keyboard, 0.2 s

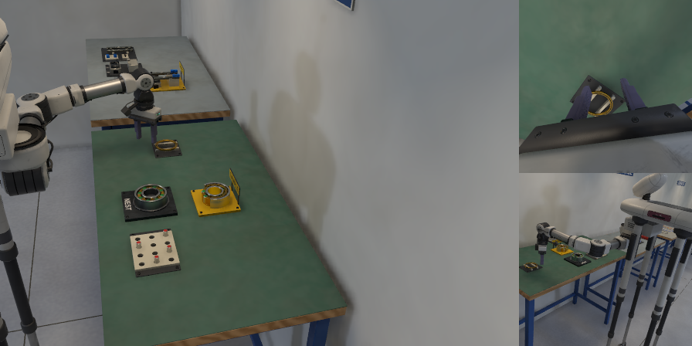R -360 881 1620, 0 100 -1, -93 0 38, 53. Base. Camera 955, 3 53 85, 100 -6 0

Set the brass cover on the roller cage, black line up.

> d32 f10 w28 z40
